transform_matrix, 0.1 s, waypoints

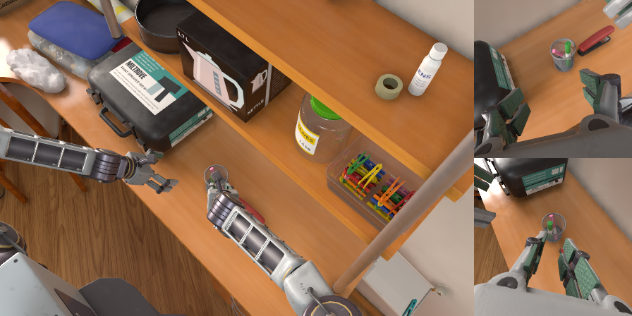R 540 214 956, 33 50 -80, 72 -68 -12, 32. L 470 394 933, 60 -16 -78, -26 -97 0, 98. Camera 224 -195 2095, 33 35 -87, 72 -70 -1
right matrix: 0.605 0.725 0.329 0.540 0.542 -0.678 0.497 0.214 0.584 -0.123 -0.803 0.956; gripper: 0.032
left matrix: 0.754 -0.260 0.603 0.470 -0.205 -0.966 -0.161 0.394 0.624 -0.002 -0.781 0.933; gripper: 0.098

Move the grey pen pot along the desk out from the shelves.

right matrix: 0.598 0.727 0.337 0.527 0.536 -0.675 0.506 0.197 0.596 -0.122 -0.794 0.968
left matrix: 0.754 -0.259 0.603 0.471 -0.204 -0.966 -0.160 0.394 0.624 -0.002 -0.781 0.933
